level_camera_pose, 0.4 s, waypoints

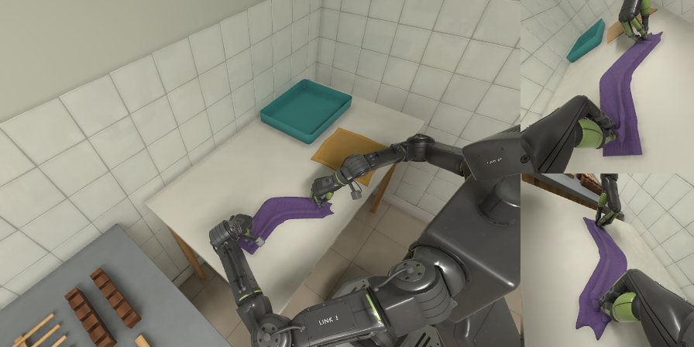R 176 895 625, -1 100 -1, -100 -1 4, 0, tips 13 43 124, 22 46 124, 4 51 126, -13 47 121, -28 49 109. L -102 895 496, 1 100 2, -29 2 -96, 0, tips 16 -39 126, 23 -52 126, 5 -49 125, -12 -47 122, -28 -49 109. Base. Camera 1722, -5 75 66, 100 6 0
R544724406499600499400499504000t500500500i500500500m500500500r500500500l500500500 L474724374501600502471502404000t500500500i500500500m500500500r500500500l500500500 B500500500

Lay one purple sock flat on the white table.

R545724406499600499400499504000t502493499i500513502m500511500r499517502l498515502 L474724373501600502471502404000t499503497i498491500m499487500r500485500l498485502
